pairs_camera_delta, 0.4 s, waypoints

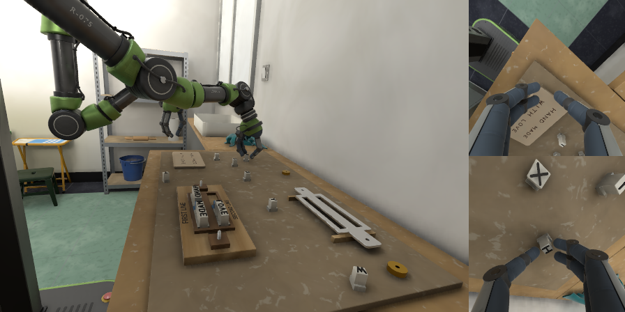R 54 -10 939, -8 84 54, -82 -36 44, 21, tips 0 -20 145, 12 19 146, -12 18 146. L -253 -97 976, -6 96 26, 64 -16 75, 21, tips 0 20 146, 12 -19 147, -12 -18 147. Base. Camera 1080, 7 -96 -27

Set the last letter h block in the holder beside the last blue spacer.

R: position x=+0 y=+1 z=+0 rotation rx=+0.2 ry=+0.2 rz=-0.5 grip=-10 thumb thumb_x=+0 thumb_y=+5 thumb_z=+0 index index_x=+0 index_y=-4 index_z=+0 middle middle_x=+0 middle_y=-4 middle_z=+0 | L: position x=+0 y=+0 z=+0 rotation rx=+0.2 ry=+0.1 rz=-0.1 grip=-1 thumb thumb_x=+0 thumb_y=+0 thumb_z=+0 index index_x=+0 index_y=+0 index_z=+0 middle middle_x=+0 middle_y=-1 middle_z=+0 | base forward=+0 left=-1 turn_left=+0.0
